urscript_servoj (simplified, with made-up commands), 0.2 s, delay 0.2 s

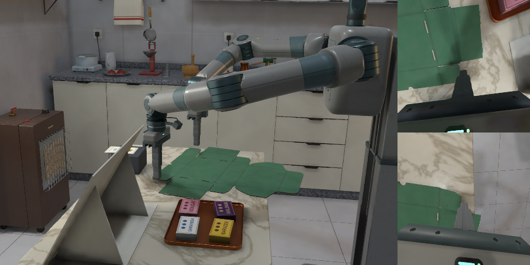R joints 89 29 -115 90 -91 64 -110, 641 -176 39, 0 0 -100, -17 -99 0, 0. L joints 79 30 -97 72 -96 76 -146, 712 228 38, 0 0 -100, 17 98 0, 0. Torso joints 771. Base. Camera 341 1572 595, 16 -95 -28, -99 -17 2
right: servoj([1.5536, 0.5143, -2.0063, 1.5640, -1.5901, 1.1237, -1.9112])
right: rq_move(255)
left: servoj([1.3774, 0.5254, -1.6879, 1.2606, -1.6732, 1.3180, -2.5567])
left: rq_move(255)
set_torso([0.771])
set_base([0.000, 0.000, 0.0000])

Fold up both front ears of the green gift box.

right: servoj([1.5378, 0.5046, -2.0055, 1.5532, -1.5916, 1.0884, -1.9109])
left: servoj([1.3590, 0.5222, -1.6774, 1.2660, -1.6700, 1.2944, -2.5508])
set_torso([0.774])
set_base([0.000, 0.000, 0.0005])
